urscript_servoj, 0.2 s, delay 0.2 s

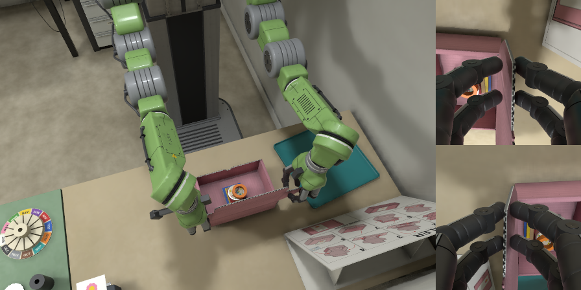R joints 0 40 47 20 139 135 -46, 665 -154 958, 0 16 -99, -100 3 0, 0, tips 19 -8 147, 18 9 147, -18 8 147, -18 -11 146. L joints -4 41 43 26 137 138 -43, 666 121 959, 1 -16 -99, 100 5 0, 8, tips 19 11 147, 18 -13 147, -18 -13 147, -18 13 147. Torso joints 670. Base. Camera 925 -188 1826, -46 15 -88, 30 95 1
servoj([-0.0071, 0.7037, 0.8136, 0.3477, 2.4265, 2.3588, -0.8010]) # right
rq_move(254) # right
set_thumb([0.019, -0.008, 0.147]) # right
set_index([0.018, 0.009, 0.147]) # right
set_middle([-0.018, 0.008, 0.147]) # right
set_ring([-0.018, -0.011, 0.146]) # right
servoj([-0.0641, 0.7070, 0.7428, 0.4561, 2.3945, 2.4000, -0.7473]) # left
rq_move(239) # left
set_thumb([0.019, 0.011, 0.147]) # left
set_index([0.018, -0.013, 0.147]) # left
set_middle([-0.018, -0.013, 0.147]) # left
set_ring([-0.018, 0.013, 0.147]) # left
set_torso([0.670])
set_base([0.000, 0.000, 0.0000])

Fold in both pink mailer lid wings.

set_thumb([0.019, -0.004, 0.145]) # right
set_index([0.018, 0.001, 0.144]) # right
set_middle([-0.018, 0.000, 0.144]) # right
set_ring([-0.018, -0.004, 0.144]) # right
rq_move(255) # left
set_thumb([0.019, 0.009, 0.147]) # left
set_index([0.018, -0.006, 0.147]) # left
set_middle([-0.018, -0.006, 0.147]) # left
set_ring([-0.018, 0.005, 0.147]) # left
set_base([0.000, 0.000, 0.0003])
